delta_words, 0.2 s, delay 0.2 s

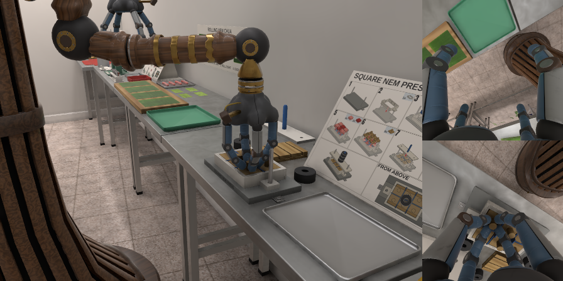R 90 355 830, 1 100 0, -16 0 99, 18, tips 0 -19 179, 20 0 179, 0 19 179, -18 0 179. L -319 99 1430, 0 100 0, 63 0 -77, 195, tips 0 110 179, 110 0 179, 0 -110 179, -110 0 179. Base. Camera 424, -1 34 94, 100 2 0

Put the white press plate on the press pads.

R right 0 open 10t500495500i504500500m500505500r494500500 L right 0 tipaway 0 B500500500
